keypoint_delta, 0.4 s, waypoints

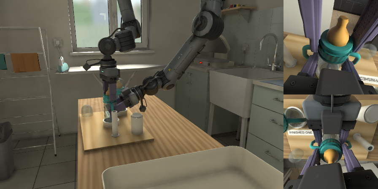R -139 233 854, 0 100 0, 50 0 -87, 57. L -140 293 854, -86 42 -29, -32 0 95, 57. Base. Camera 375, 0 26 97, 100 1 0

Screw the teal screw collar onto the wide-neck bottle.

R500501500496500514504500486 L500500501504500488496500510
